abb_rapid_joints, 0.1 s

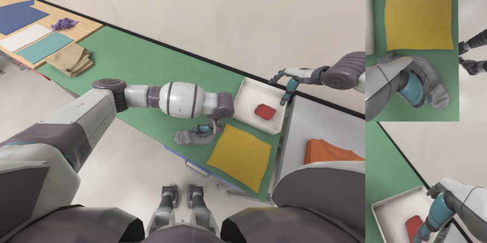R joints 17 95 -27 122 56 -41 47, 535 -483 1024, 0 0 -100, 100 1 0, 119, tips 21 -14 152, 30 128 154, 6 130 155. L joints 70 12 -95 108 61 -101 10, 371 -73 865, -3 76 -65, -2 65 76, 33, tips 21 -31 153, 30 -85 154, 6 -85 155. Torso joints 555. Base. Head 0 63. Camera 111 -2 1514, 45 0 -89, 0 -100 0
T_ROB_R: MoveAbsJ [17.3,94.8,-26.7,121.7,55.6,-41.3,47.3], vmax, fine, tool0;
T_ROB_R: g_MoveTo 119.0;
T_ROB_R: Set_thumb [21.4,-13.6,151.9];
T_ROB_R: Set_index [29.9,128.5,154.0];
T_ROB_R: Set_middle [5.6,129.9,154.7];
T_ROB_L: MoveAbsJ [69.9,12.1,-95.1,108.0,60.7,-101.2,10.0], vmax, fine, tool0;
T_ROB_L: g_MoveTo 33.4;
T_ROB_L: Set_thumb [20.9,-31.3,153.3];
T_ROB_L: Set_index [29.9,-85.0,154.5];
T_ROB_L: Set_middle [5.7,-85.2,154.7];
Set_torso [554.6];
Set_base [0.0,0.0,0.0];
Set_head [0.0,62.9];

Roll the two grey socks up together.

T_ROB_R: MoveAbsJ [17.3,94.8,-26.7,121.7,55.6,-41.4,47.4], vmax, fine, tool0;
T_ROB_R: Set_thumb [21.4,-12.9,152.3];
T_ROB_R: Set_index [30.0,128.7,154.2];
T_ROB_R: Set_middle [5.6,129.4,154.7];
T_ROB_L: MoveAbsJ [69.8,15.8,-92.4,113.0,59.9,-97.3,9.7], vmax, fine, tool0;
T_ROB_L: g_MoveTo 39.9;
T_ROB_L: Set_thumb [21.0,-28.4,153.2];
T_ROB_L: Set_index [29.9,-87.7,154.5];
T_ROB_L: Set_middle [5.8,-87.7,154.7];
Set_base [-0.1,0.0,0.0];
